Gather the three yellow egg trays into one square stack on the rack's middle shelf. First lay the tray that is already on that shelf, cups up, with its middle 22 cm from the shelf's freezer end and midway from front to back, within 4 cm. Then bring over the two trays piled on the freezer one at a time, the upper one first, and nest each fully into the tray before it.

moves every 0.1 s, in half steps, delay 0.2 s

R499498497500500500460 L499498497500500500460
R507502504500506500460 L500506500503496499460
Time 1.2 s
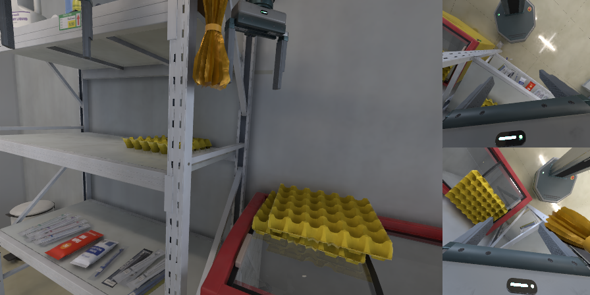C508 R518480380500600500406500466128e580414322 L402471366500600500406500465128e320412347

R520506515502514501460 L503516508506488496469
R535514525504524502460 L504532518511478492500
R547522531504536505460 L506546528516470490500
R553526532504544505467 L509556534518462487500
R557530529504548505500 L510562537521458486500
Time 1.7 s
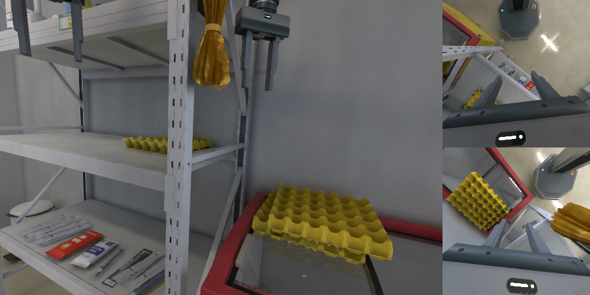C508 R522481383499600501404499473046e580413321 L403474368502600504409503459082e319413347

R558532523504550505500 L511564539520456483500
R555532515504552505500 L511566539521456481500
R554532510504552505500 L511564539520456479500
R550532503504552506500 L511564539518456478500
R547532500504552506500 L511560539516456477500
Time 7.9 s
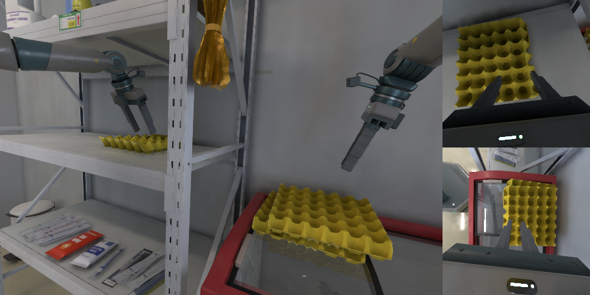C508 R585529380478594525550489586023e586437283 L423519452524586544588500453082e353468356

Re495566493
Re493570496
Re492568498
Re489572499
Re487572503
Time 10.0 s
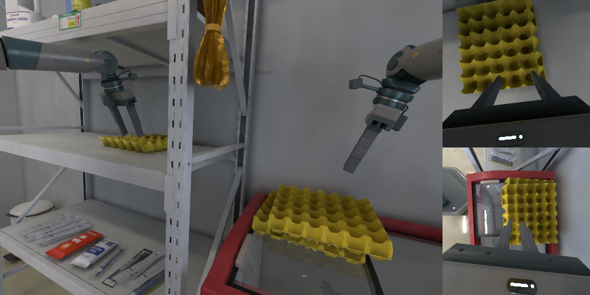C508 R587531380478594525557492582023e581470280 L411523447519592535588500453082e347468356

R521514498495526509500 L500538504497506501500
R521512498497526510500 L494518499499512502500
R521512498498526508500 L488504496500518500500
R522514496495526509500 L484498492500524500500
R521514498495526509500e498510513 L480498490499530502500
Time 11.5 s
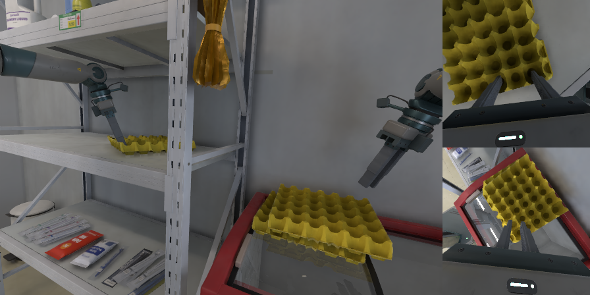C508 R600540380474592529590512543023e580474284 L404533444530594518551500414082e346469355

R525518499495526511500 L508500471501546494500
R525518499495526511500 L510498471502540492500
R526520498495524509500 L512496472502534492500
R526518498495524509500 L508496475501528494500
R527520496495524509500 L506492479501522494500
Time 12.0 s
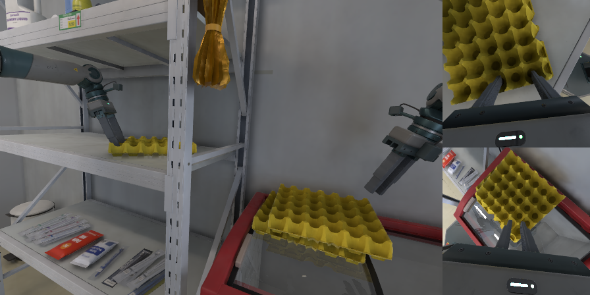C508 R606545380472591532595521524023e579476287 L405533439539592507518500402082e346469355

R526520498495526511500 L499474484501514494500
R528522499495526511500 L492454489500506491500
R528522499495526511500 L489440495503498486500
R526522498495526511500 L496440495503492481500
R524522497495526511500 L501458494506478485500
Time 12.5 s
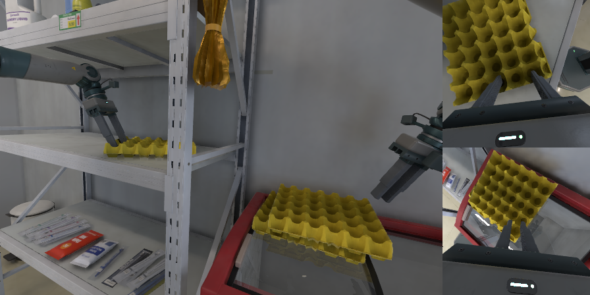C508 R612550380471590533596529506023e579477290 L406531436543590502504500400082e345469355

R524524497495524511500 L508474493505466489500
R522528496495524511500e493516539 L512488490505456494500
R521528498495524511500 L514494489505452496500
R519530498495524511500 L517496489503450495500
R514528498495522509500 L517496489503450495500e473534475
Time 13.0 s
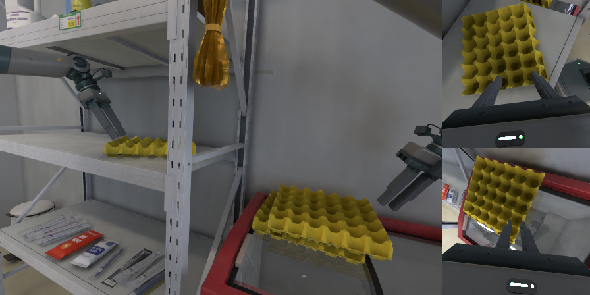C508 R617555380470589535593536489023e579478296 L406523435550586512520502402082e334472351

R511528497494520508500 L516496486501450494500
R508526497495518506500 L516496486501450494500
R505524498495514504500 L514496485499450493500
R502520496495512504500 L515498483498450495500
R499512497 L517496484498450495500
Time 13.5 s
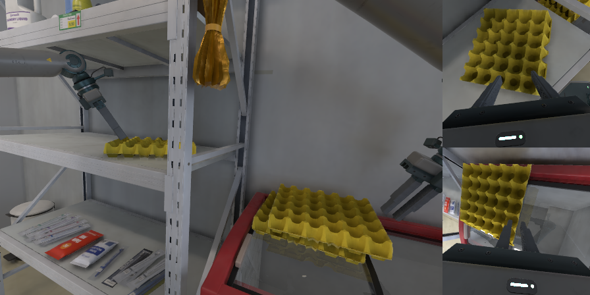C508 R620561380469588536587542474023e578481303 L409523433545584530552503415082e327478346

R499506497499504502500 L518496482497448496500
L519496481497448496500
L517496480497448496500
L515496479497450496500
L515498479495450497500
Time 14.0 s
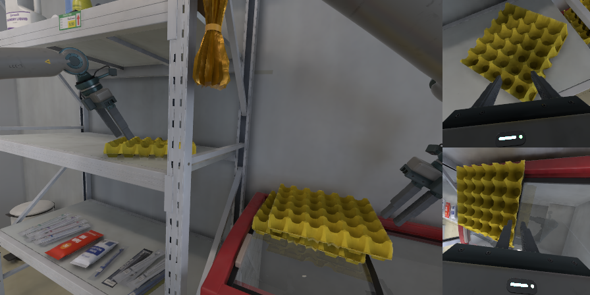C508 R621565380469588536585543469023e577482305 L413523430534584543579500438082e328482344

L515498479496450498500
L516498477496448500500
L516496477497448501500
L517496475496448503500
L515496474496450503500e562496519
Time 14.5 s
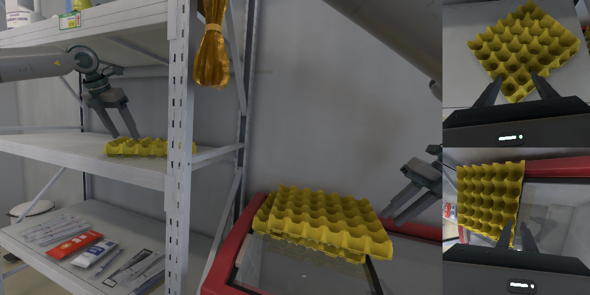C508 R621565380469588536585543469023e577482305 L416523427519584550595497469082e336486345

L513496475497454505500e555480524
L511496479498462504500e546472524
L509496482498470504500e538472522
L504496488499480502500e526480515
L502498492
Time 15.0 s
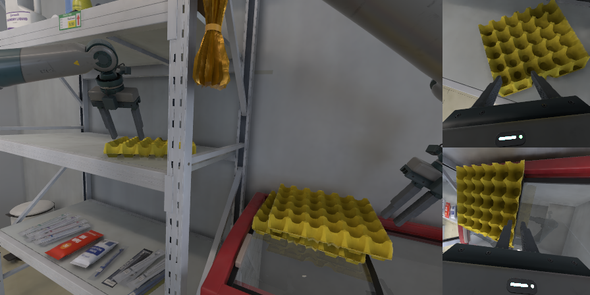C508 R621565380469588536585543469023e577482305 L420522422500586551600499502082e346485349

hold
hold
hold
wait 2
R491508500 L502502510497492501500e519480512
R483520502 L502510521496484500500e533468519
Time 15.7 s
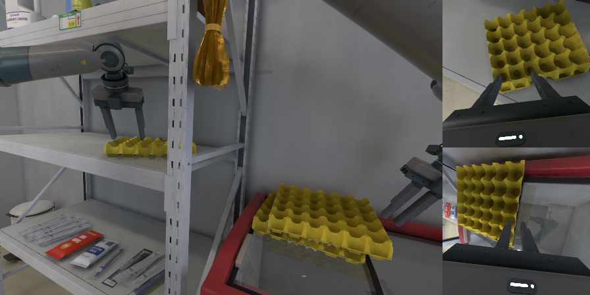C508 R621565380469588536585543469023e577482305 L420522421495586551599500510082e349483350

R479532505500502500500 L502526526489482499500e538472517
R480538508 L501544521485486499500
R482538509 L498554517486492497500
R482534509 L497552514490496497500
R483530507 L495536511494500499500
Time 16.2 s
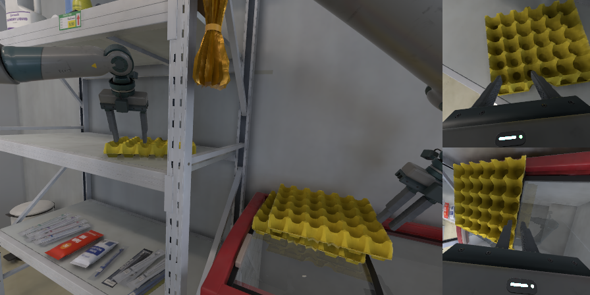C508 R619569381469588536584543468023e576485305 L421526425491588546598501518082e353479353

R487526504e483522520 L494518508496504498500
R490516502e486520518 L495506506496508498500
R493508501503500499496e491516513 L493500505496510498500
L492498507496512498500
R496498498500500500496 L491498509496514500500
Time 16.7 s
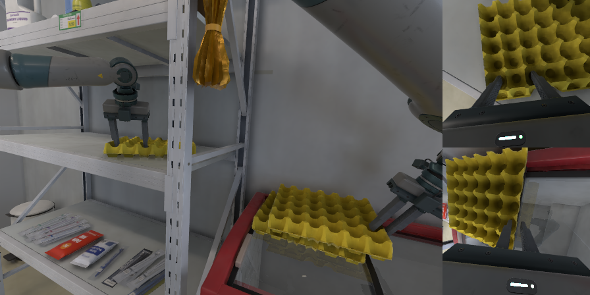C508 R616576383469588536584543468023e573489308 L420533428492591541598501518082e355480352

R497496496500500500500 L490498511496516500500
R499496497500500500496 L490498515496518500500
L489498517496520500500
R496496498500500500497 L488498519496522500500
R496496498 L490498520496524500500
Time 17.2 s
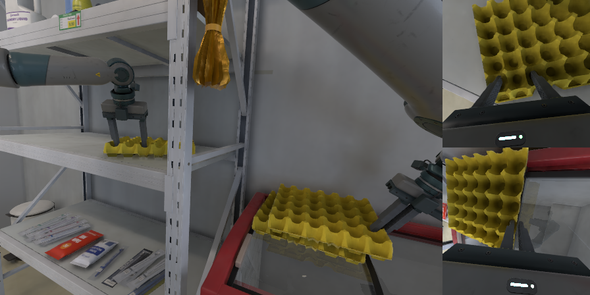C508 R616576383469588537584543468011e573489308 L419533430496592538600501509082e353479353

R497496496500500500497 L489498521496526498500
L489500526496528498500
L489500526498528499500
L488500528500528500500
R496494498 L490500529500528500500
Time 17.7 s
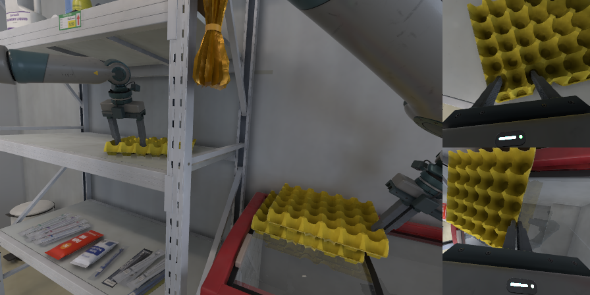C508 R616576383469588536584543468005e573489308 L417533435502593535600500492082e352476354

R496478498501500503506 L490500529503530499500
R496458495500500504500 L492500529503530499500
R496430495497500510500 L493500528505528498500
R492404494498500513500 L494498529505526498500
R483384494497500514500 L496498525505524498500
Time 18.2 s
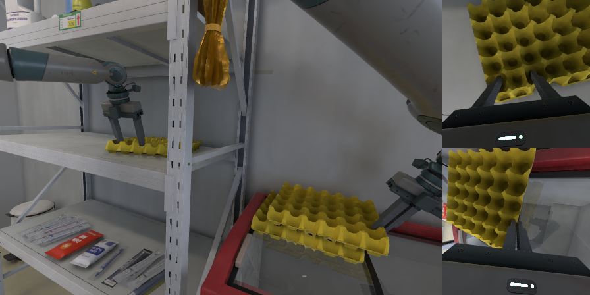C508 R616574383469588536584544468005e573488307 L415533441509593534596500473082e351474354

R469372495495498513500 L496498525505522498500
R450372497496498512500e519462449 L498500521505520498500
R435374500e514472442 L497500519505518498500
R425378502499500506500e509478439 L498500517505516496500
R421380505e507478447 L500502513505514496500
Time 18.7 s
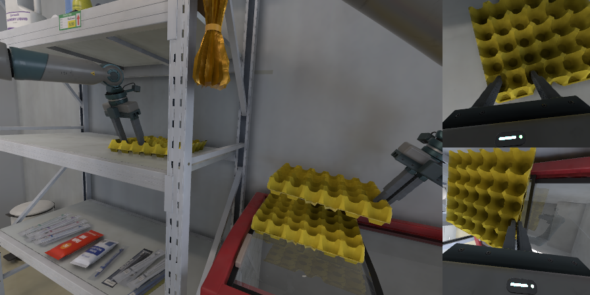C508 R612553383462586534581549467005e578479300 L415533446516592535591501458082e351472355

R416386506e506480458 L499502511502512496500
R412394509500500504500e505484469 L500502509502510496500
R417412513e504486479
R426430514e503492490
R448456509
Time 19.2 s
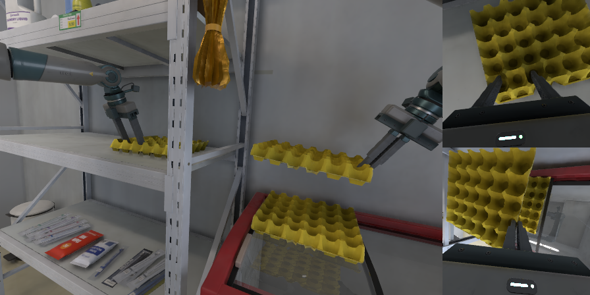C508 R597530384460585534580550466005e580475288 L414533449520591536587501450082e351472355

R471476503499500502500
hold
hold
hold
R497496496502500501500
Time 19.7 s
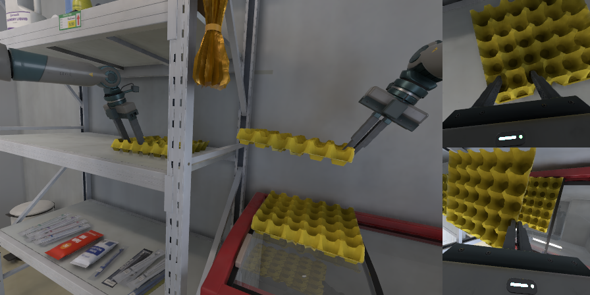C508 R587521386459585533579551466005e580474286 L414533450521591537586500449082e351472355

R494494499 L500496496
R477484506503498499500 L497482492503500499500
R454472515503496499500 L495466488505500498500
R425462527502492496500e502494517 L493448487509500496500
R400456536502490496500e504492527 L491438486514502491500
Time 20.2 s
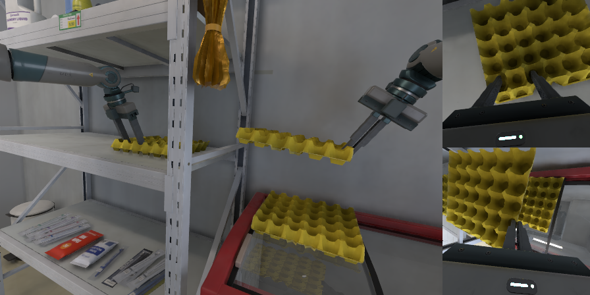C508 R587521386459585533579551466005e580474286 L415533450522591536586500449082e351472355

R381458547504490497500e505492539 L480446474512504486500
R374462552503492499500e506488546 L466462456508508480500
R368470556502492501500e507486553 L453476433504512475500
R367476558e506482562 L447480419501516471500
R364482558502494501500e506476566 L446480407500518469500
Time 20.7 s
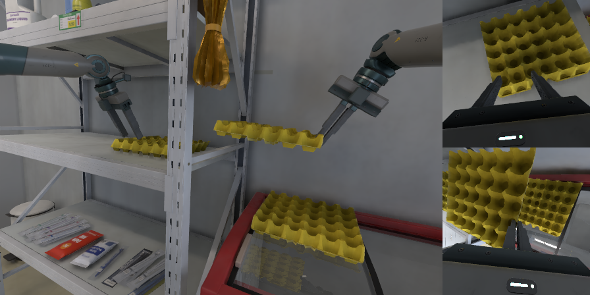C508 R568514395460586532582549471005e581472291 L412523446528586542585498447082e338473352

R366488559e505470573 L448480399499518468500
R366492559502496501500e504464581 L453478395499518466500
R367494558e503456587 L456478397499518466500
R367498558e503432596 L461478401501518467500
R367502558501498503500e501404604 L468480409499516470500
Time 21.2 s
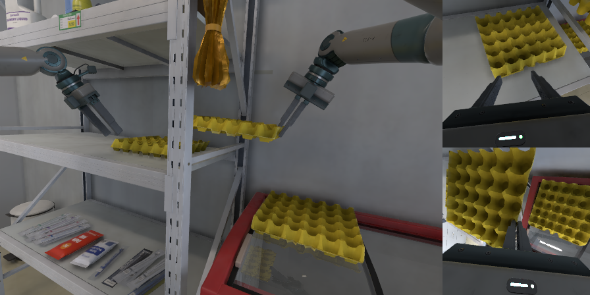C508 R541511407459586530583549474005e582467304 L402520429549578538577482439082e315482338

R367506558e492388615 L474482424499514475500
R365510557502498501500e481390625 L482484439501510480500
R363514556502498501500 L487490460500506487500
R361516557
R366518555500498500500
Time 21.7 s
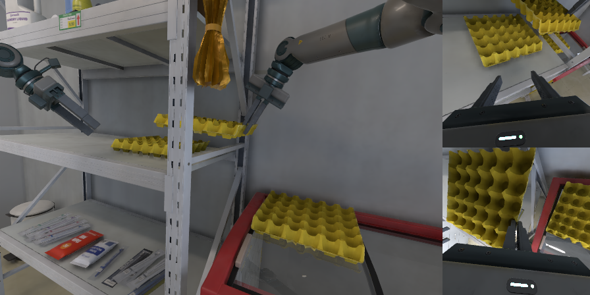C508 R516512419459586530583549474005e582449324 L395516412567567533565468431082e301489323

R377518551
R397516544
R418512532
R446504517
hold
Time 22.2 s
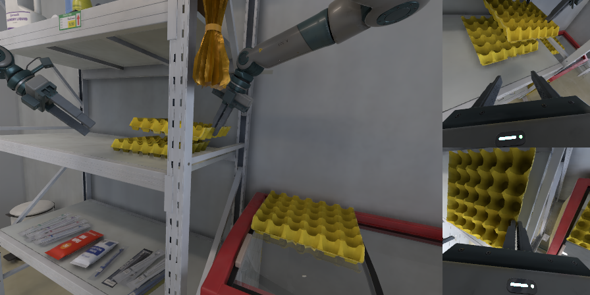C508 R490516431459587529584548475005e572437349 L395516410569565532564466431082e300491320

R488498501
hold
hold
hold
hold
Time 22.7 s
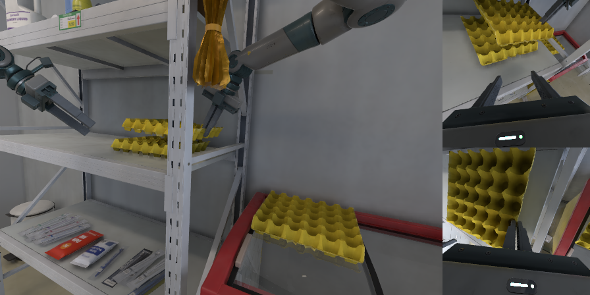C508 R484517433459586529584548475005e569435355 L395516410569565532564466431082e300491320

R499496497
hold
R501494498
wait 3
R474498507500500500500
R449500516499500497500
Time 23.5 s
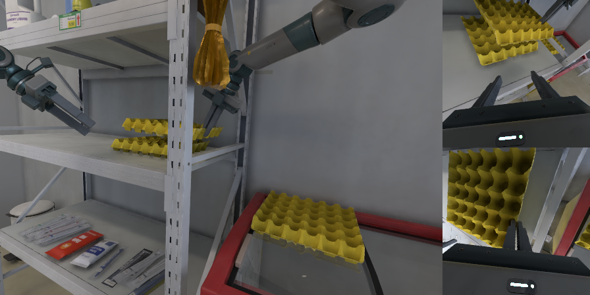C508 R484516434459586529584548475005e569435355 L395516410569565532564466431082e300491320

R426504525496500494500
R420512529496500494500
R436526523496500491500
R460538513495500488500
R480540503496500487500
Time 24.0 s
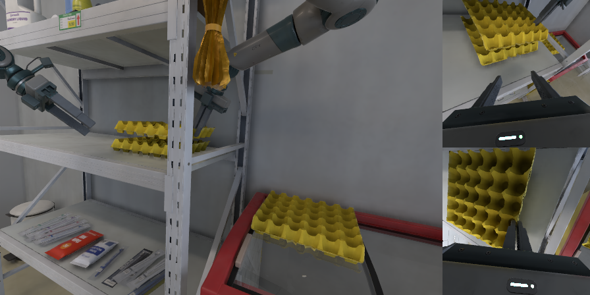C508 R473518438462588527585545474005e561432364 L395516410569565532564466431082e300491320

R492534498496500487500
R499522497
R497512496498500495523
R499502497499500497500
hold
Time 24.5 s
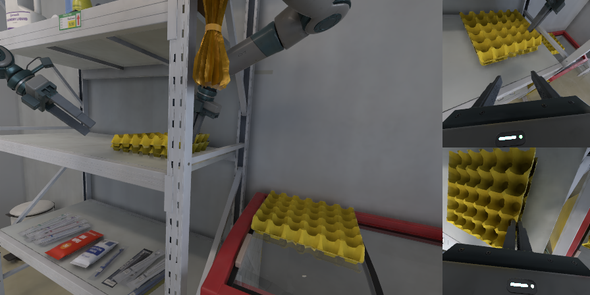C508 R470525439469592524589537473005e553432373 L395516410569565532564466431082e300491320

hold
hold
R501486494
R505474491
R508464488
R511464488
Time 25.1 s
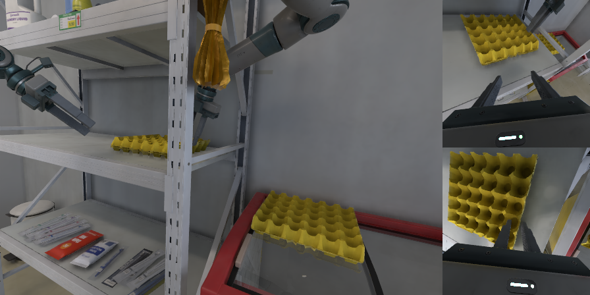C508 R470525439470592524589536472028e552431374 L395516410569565532564466431082e300491320

R508474488
R504484493
hold
hold
hold
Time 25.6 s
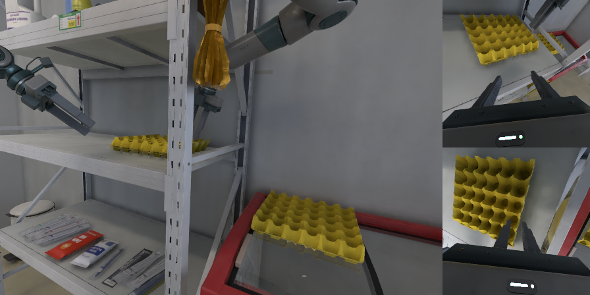C508 R472520438470592524589536472028e555430371 L395516410569565532564466431082e300491320

R514482485500500500496
R533470470
R560464448
R583470430
R602480415
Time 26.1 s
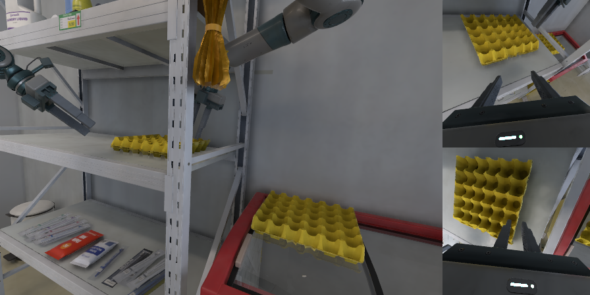C508 R475517436470592524589536472028e557430369 L395516410569565532563466431082e300491320

R612490409
R620500411
R623508417500502500500
R628514426
R631518433500504500500e547554365
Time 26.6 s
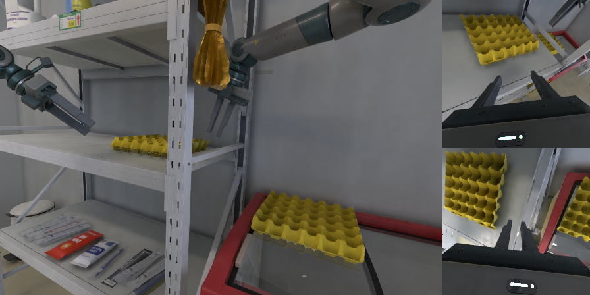C508 R493514421470592524589537472024e574438346 L395516410569565532564466431082e300491320

R636522442500506500500e537552371
R639526448500506500500e526552379
R640530455502506501500e517548387
R641534458502506501500e510540402
R639542461502508501500e506530413
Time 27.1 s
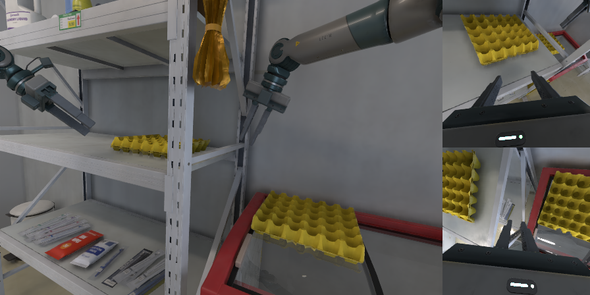C508 R523519408470592526588537470024e584449318 L395516410569565532564466431082e300491320

R639546461e503528425
R636552462502506501500e500526435
R634558463502506501500e497528445
R632564462502506501500e496524455
R629568463502506501500e495524466
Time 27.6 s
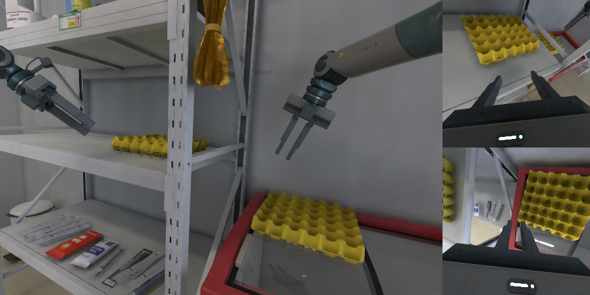C508 R551528401469591528586539467024e585456299 L395516410569565532564466431082e300491320

R627570462502506501500e495524475
R625574463503506499500e494528486
R623576462501506498500e493534496
R620580463501506498500
R619584465
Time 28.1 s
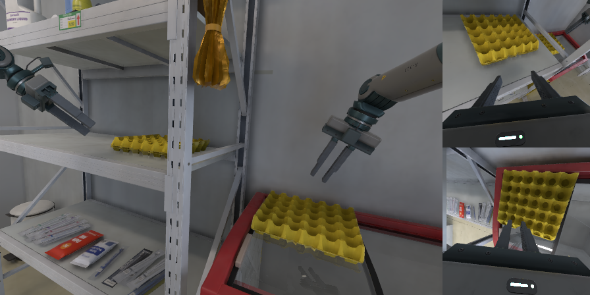C508 R574541394469590530584541464024e584461292 L395516410569565532564466431082e300491320

R617586465502506501500
R609588466e486550540
R599588470503506499500e483558545
R577580477501506498500e478564547
R554568483e476562542
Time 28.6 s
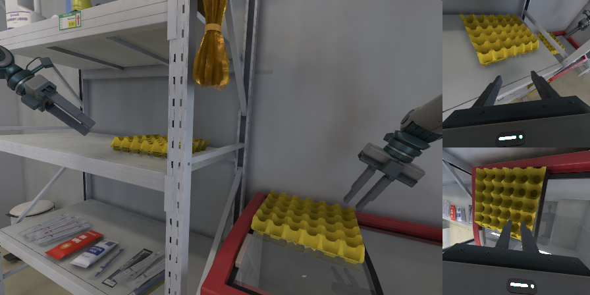C508 R600560387469590532582542462024e582469295 L395516410569565532564466431082e300491320

R528546490e480546530
hold
hold
hold
hold
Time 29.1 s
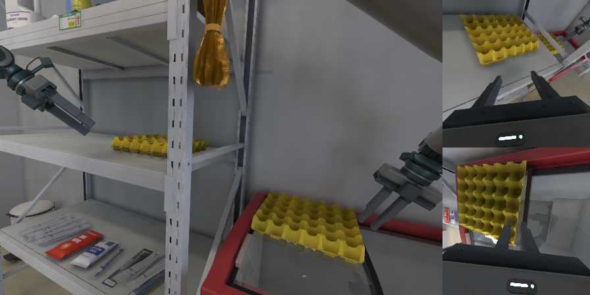C508 R609571385470590533581542460024e578480301 L395516410569565532564466431082e300490320

hold
R494516504501500503500e487524516
R487536507503500504500e476548524
R481550511e469562529
R480554512e467562530
R478550511e467558530
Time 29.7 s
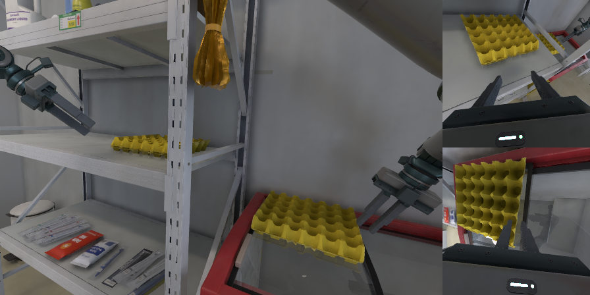C508 R608575385469589533581543460024e577483303 L395516410569565532564466431082e300491320

R479542510e468552526
R486528506
R492514503
hold
R498500499500500500496
